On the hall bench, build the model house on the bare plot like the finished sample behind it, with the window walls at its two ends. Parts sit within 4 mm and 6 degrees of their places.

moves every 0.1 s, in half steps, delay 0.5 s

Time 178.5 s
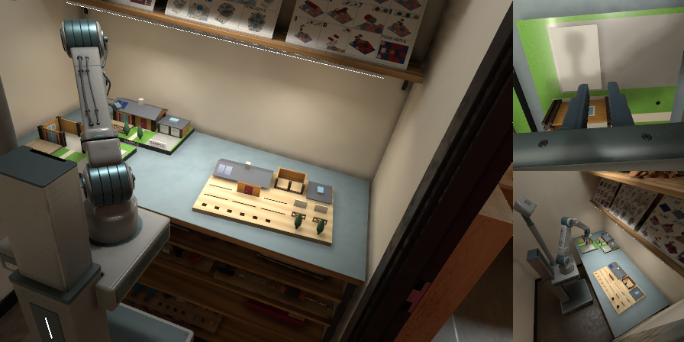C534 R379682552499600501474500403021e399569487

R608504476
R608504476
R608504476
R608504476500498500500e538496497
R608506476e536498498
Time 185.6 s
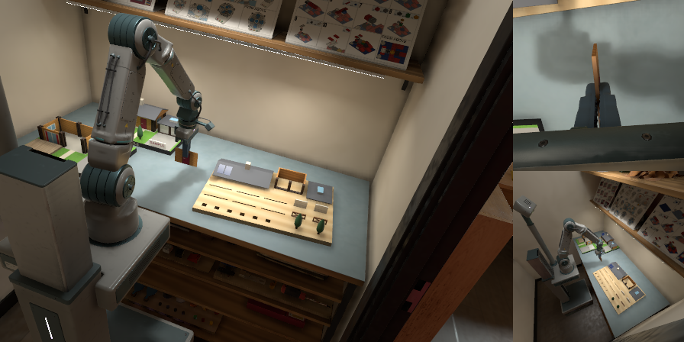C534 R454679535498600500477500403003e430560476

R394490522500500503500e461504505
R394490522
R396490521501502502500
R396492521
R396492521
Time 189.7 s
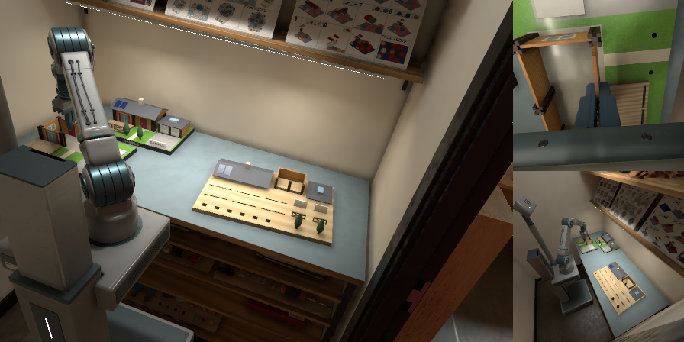C534 R343679558496600502472501404003e385578492

R499510498
R499512498
R500510500
R500510500
R500510500
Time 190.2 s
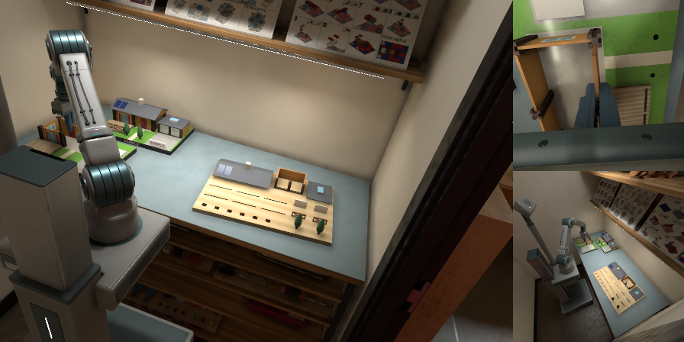C534 R343681558500600501472501404003e383581493

R500510500
R500510500
R502510499
R502510499
R500510500
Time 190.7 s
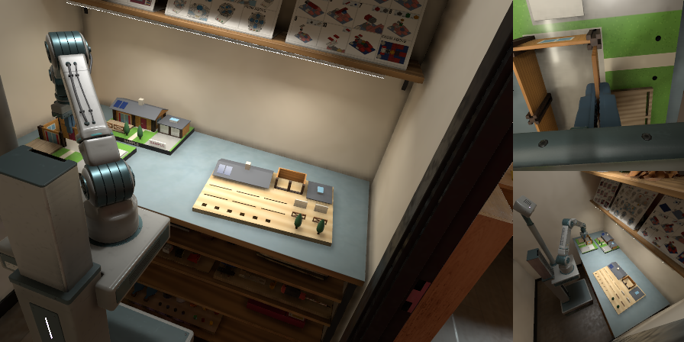C534 R342684558500600501472501404003e382582494

R500512500
R500512500
R502510499
R502510499
R500510500
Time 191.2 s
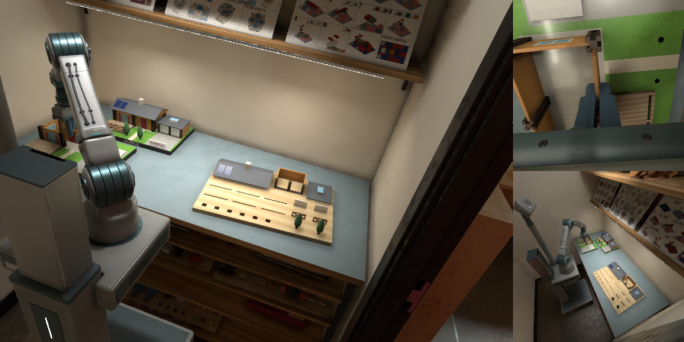C534 R342687558500600501472501404003e381583495

R500510500
R500510500
R502510499
R500510500
R500510500
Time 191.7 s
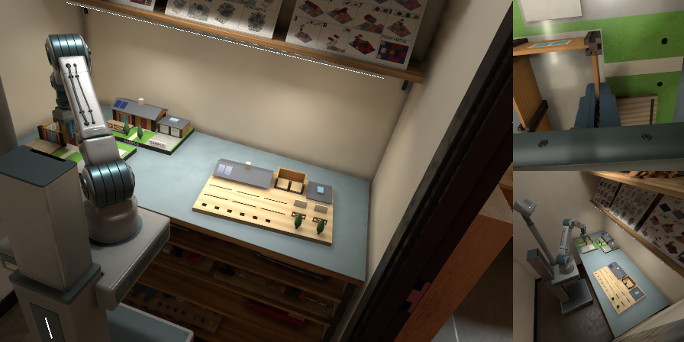C534 R342690558500600501472501404003e381584496

R500510500
R502510499
R502508499
R500506500
hold
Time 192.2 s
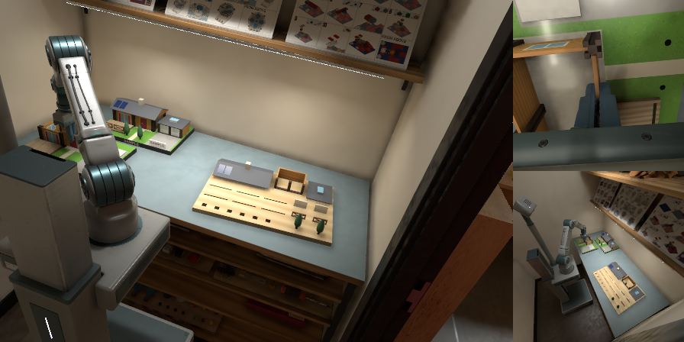C534 R342693558500600501472501404003e380585497

hold
R500500500500500500518
hold
hold
hold
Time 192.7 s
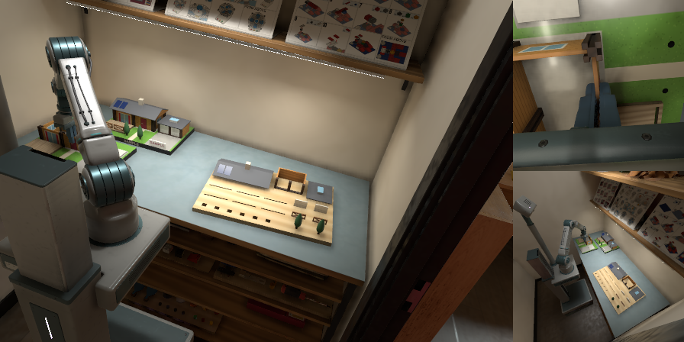C534 R342695558500600501472501404003e380586497

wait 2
R500488500
R503472500
R507458500
R516452498500506500500
R544454492500516500500e522464473
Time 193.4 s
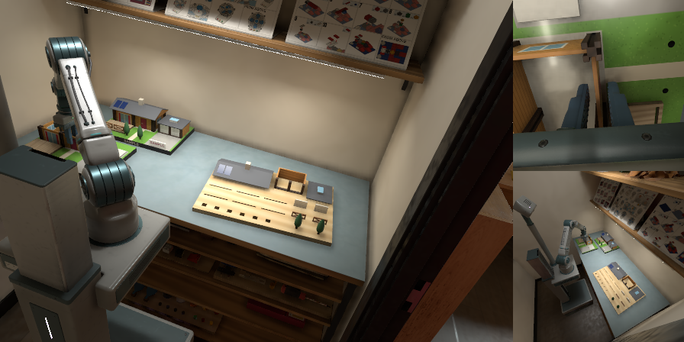C534 R342695558500600501472501404021e380586497

R575460486500526500500e534456469
R594470482500534500500e543454470
R604478482498536501500e544458472
R606484480498538501500e542464473
R606488480499538498500
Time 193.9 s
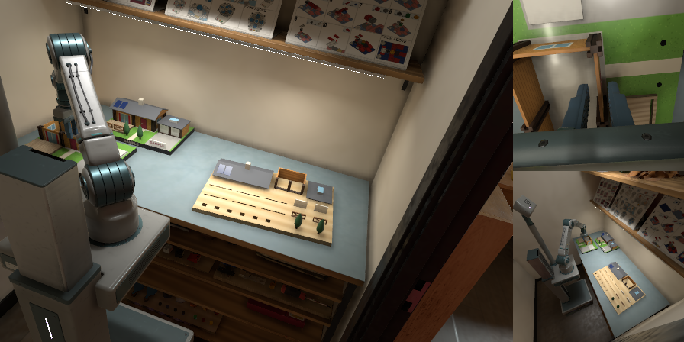C534 R345686558500600501469501405021e383580493

R606490480499538498500
R604492482500536500500
R606494480500536500500
R606496480499538498500
R606498480499538498500
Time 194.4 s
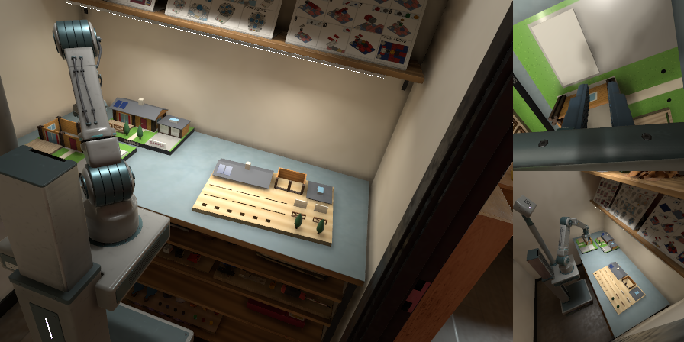C534 R371679553499600500441500420021e395569485

R606498480500538500500
R606498480500538500500
R606498480499538498500
R606500480499536498500
R606500480502536499500e524496499
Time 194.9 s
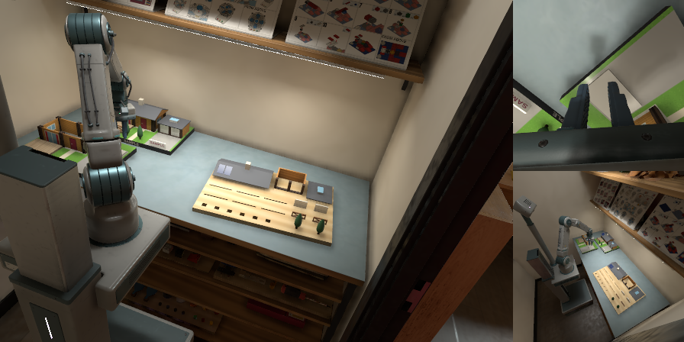C534 R399678547500600500416500445021e406563480

R606500480502538499500
R604500482499538498500
R601502481499536498500
R597502482500534500500
R582502483500528500500
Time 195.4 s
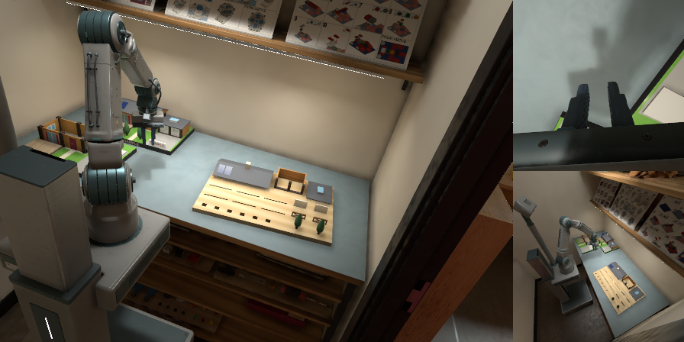C534 R428678542500600500403500477021e414561478

R566504488500522500500
R544508492500516500500
R528510494499510498500
R513508498
R503506500
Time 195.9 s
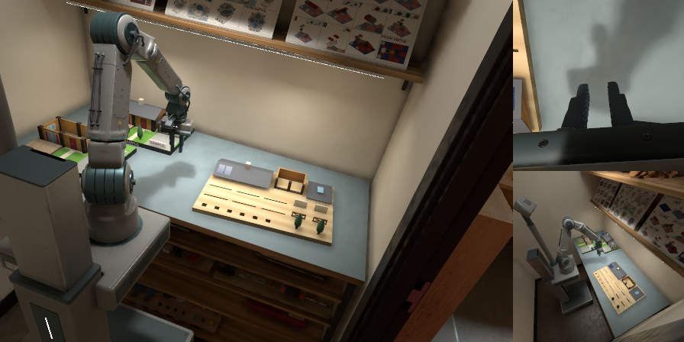C534 R454678537500600500401500511021e422562481

hold
hold
hold
B499500503
B495500512
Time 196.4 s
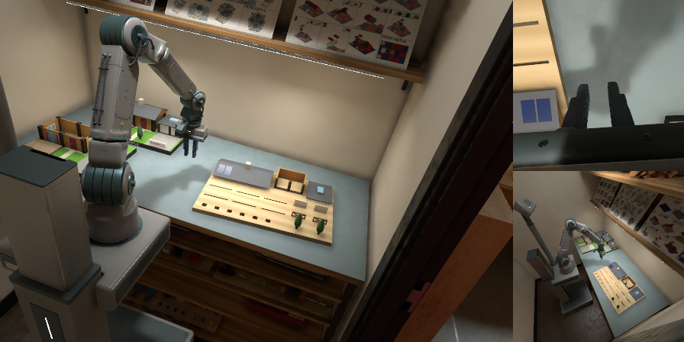C534 R463680535500600500402500521021e424563483

B489500526
B484499542
R497498500 B480499556
B476498565
R497500500 B472498572
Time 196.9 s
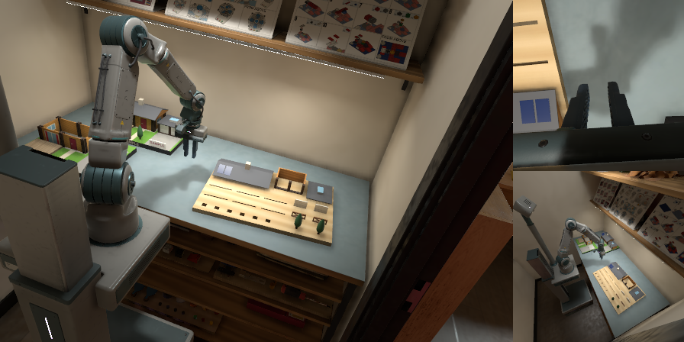C534 R462681535500600499402500520021e424563483

B470498578
B470497580
B470497580
B471497575
B473498568
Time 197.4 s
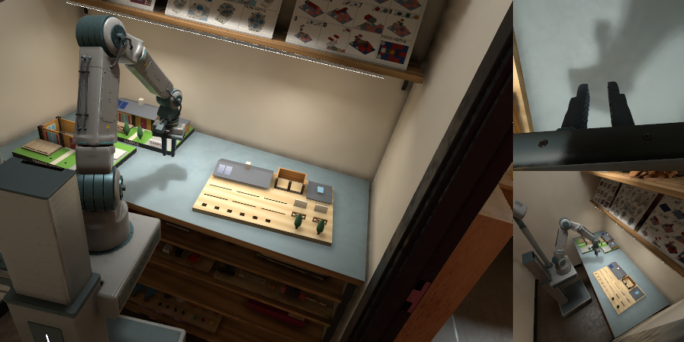C534 R436681530500600500400500500021e409563472

B476498560
R501500502 B480498549
R503500500 B485499537
B490499522
B496499509
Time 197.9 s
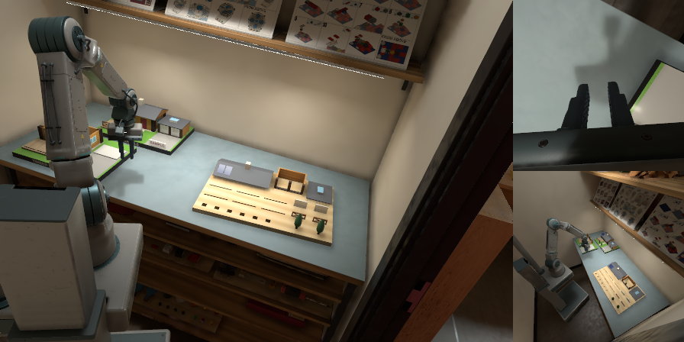C534 R403680516501600500404501473021e393563452

R501500502 B499499497
B501499488
B500499479
B500499471
R503500500 B500499463
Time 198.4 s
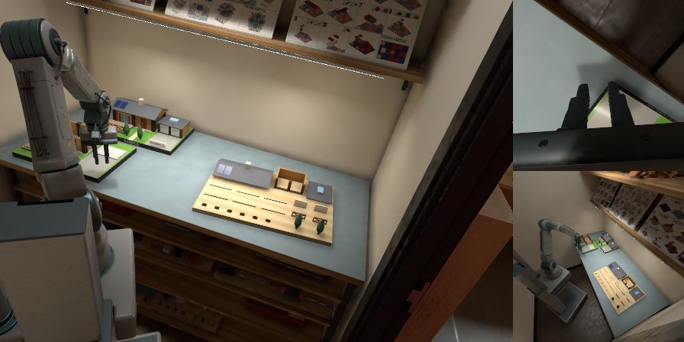C534 R390680506501600500408501461021e388563442

B500499456
B500499449
R500500500501502502500 B500499443
B500499437
R503500500500500500500 B500499431
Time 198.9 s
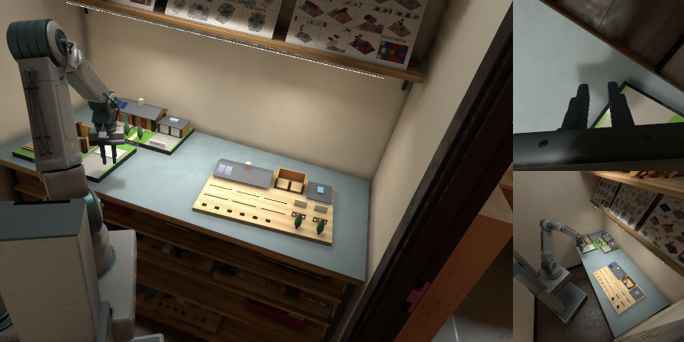C534 R400680508501600500405500469021e393563444

B500499426
B499499423
B499499420
B500499417
B500499415
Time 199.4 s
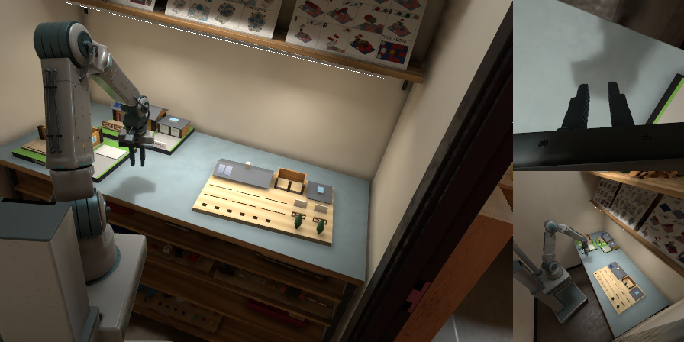C534 R427680509500600500400500491021e406563448

B499499416
B499499416
B499499417
B500499419
B500499423
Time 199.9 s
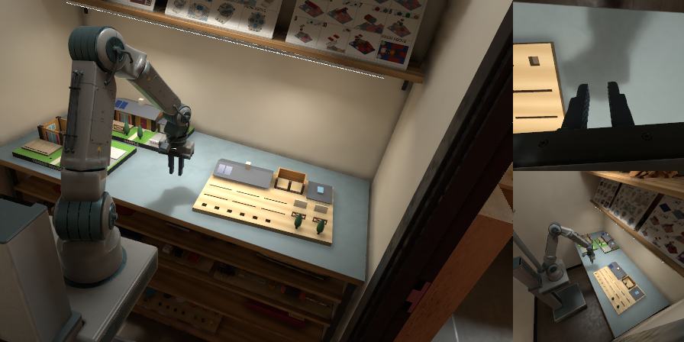C534 R463681502500600500402500521021e424563449

B499499427
B499499432
B499499437
B499499443
R498500501 B499499451
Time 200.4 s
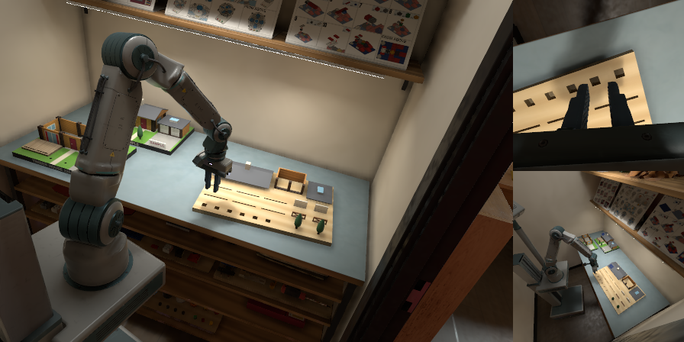C534 R494680483500600500413500549021e442563445

B499499457
B499498465
B499498473
B500498482
R498500501 B500498490
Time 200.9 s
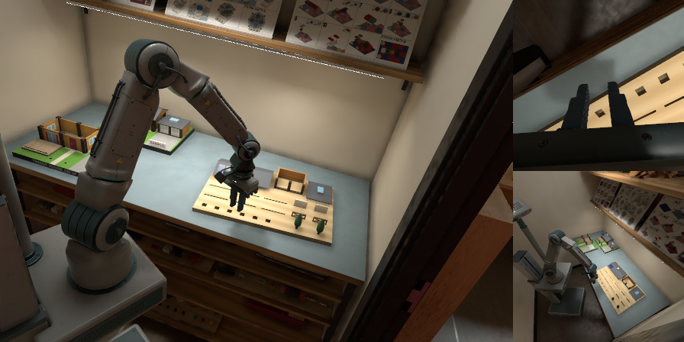C534 R513680463500600500426500568021e454563438

hold
hold
hold
hold
B500500500
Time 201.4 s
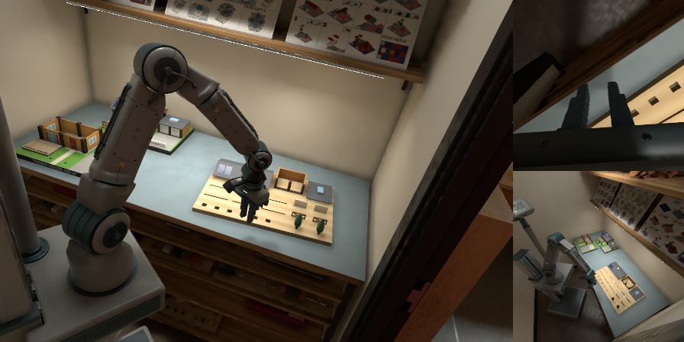C534 R520680454500600500433500574021e458563435

B503500506
B507500517
B513500534
R500500503 B518501551
R498500504 B522501564
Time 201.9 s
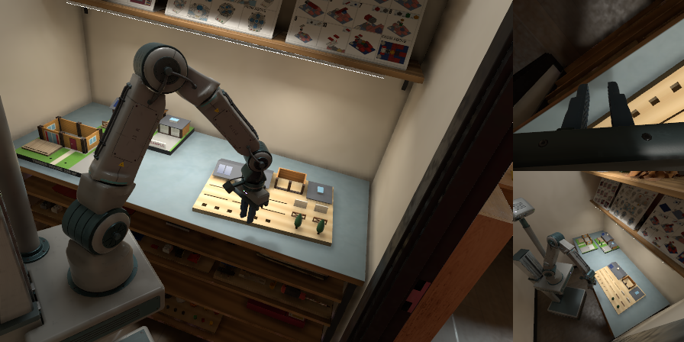C534 R519680455500600500433500574021e458563435

B525502575
B527503582
B529503588
R498500501 B530504589
B530504587
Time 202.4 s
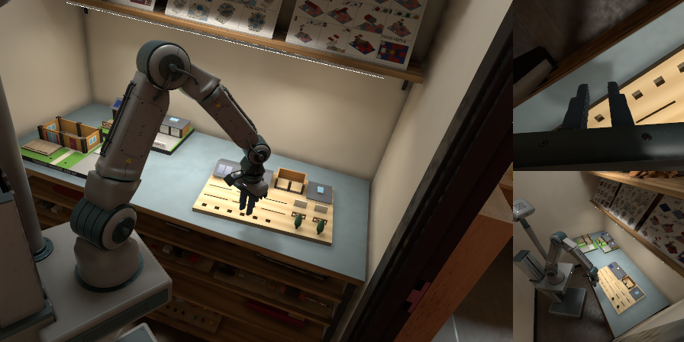C534 R517680470500600500425500566021e458563443

B528504582
B526503572
B523503563
R502500499 B519503551
B514502538
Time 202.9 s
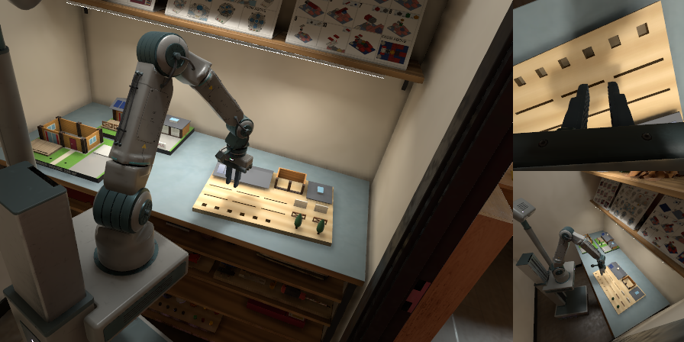C534 R501681505500600500410500543021e452563463

B509502522
R503500498
R503500498
hold
hold
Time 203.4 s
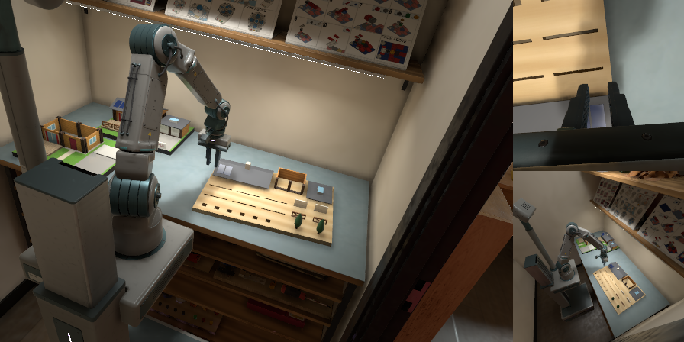C534 R483681527500600500403500522021e444563476

hold
hold
R510496500 B500500500
R526494501
R550498503
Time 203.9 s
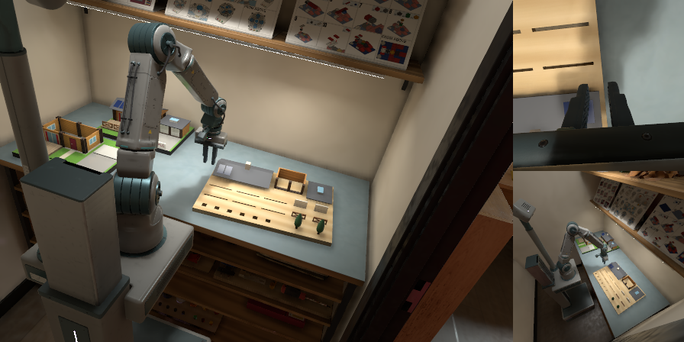C534 R482681529500600500402500521021e444563477

R574502505
R590506507
R599508505
R602510506
R602510506
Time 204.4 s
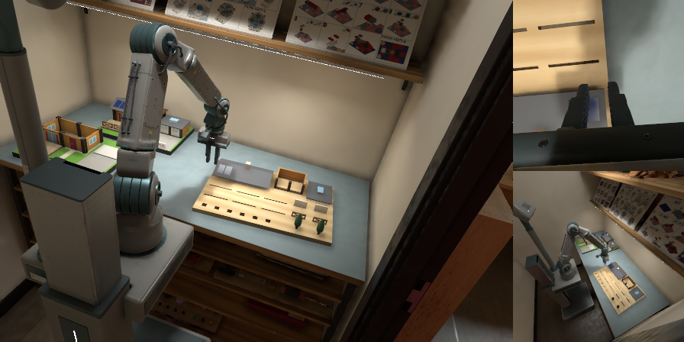C534 R488680529500600500402500521021e446564478

R600512507
R601512504500500500508e556540531
R602514506
R600514507
R600514507
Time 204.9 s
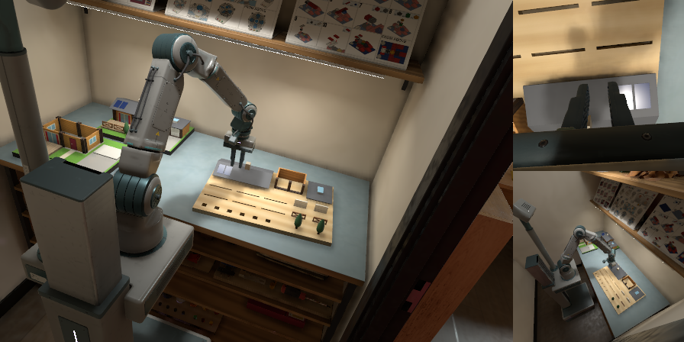C534 R514682530500600500402500521021e460571486

R599514505
R594516504
R585516506
R571514504
R555514503
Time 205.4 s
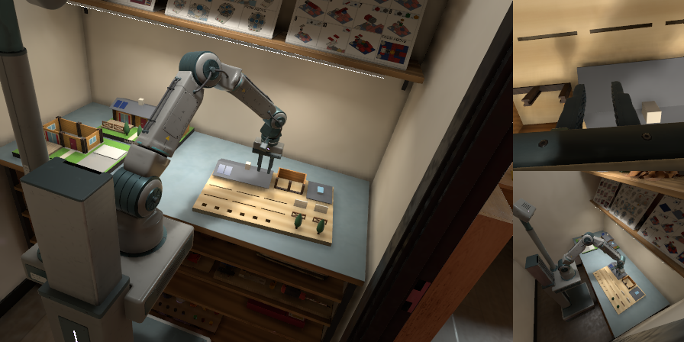C534 R541685532500600500402500521029e477583493

R534514502
R518512501
R508508501
R503504500
R500502500
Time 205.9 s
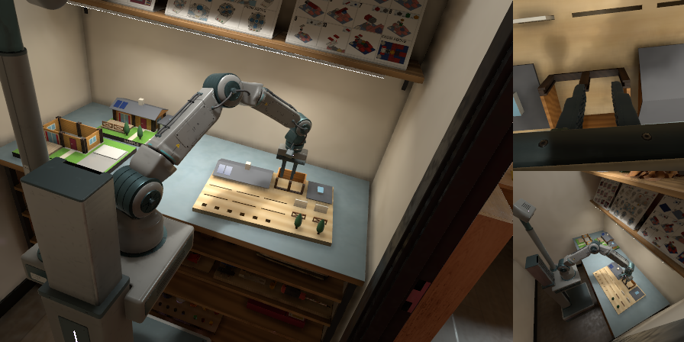C534 R562689533500600500402500521029e492596495

hold
R500500500
hold
R500502500
R500510500500498500500
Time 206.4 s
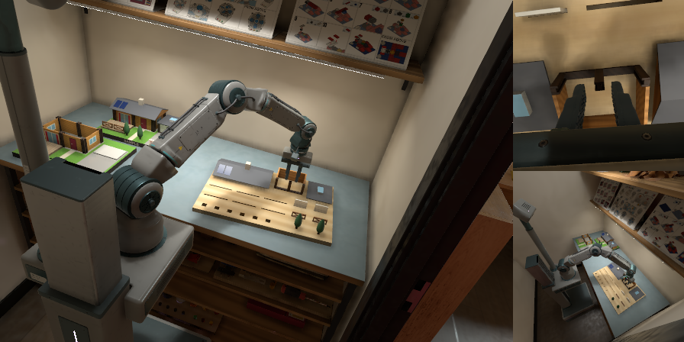C534 R565691533500600500402500521029e494599495

R498520501
R498530501e502514509
R500534500e502516509
R500528500e502512506
R499520498e502508503
R500512500e501506502
R500506500e500502500
